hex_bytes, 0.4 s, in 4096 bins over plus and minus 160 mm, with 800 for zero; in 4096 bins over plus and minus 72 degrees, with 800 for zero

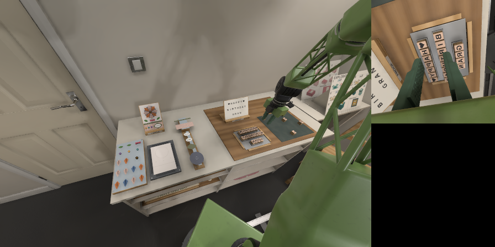R 502 555 542, 0 100 0, 29 0 -96, 33. Base. Camera 687, 0 73 69, 100 0 0

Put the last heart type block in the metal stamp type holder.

done
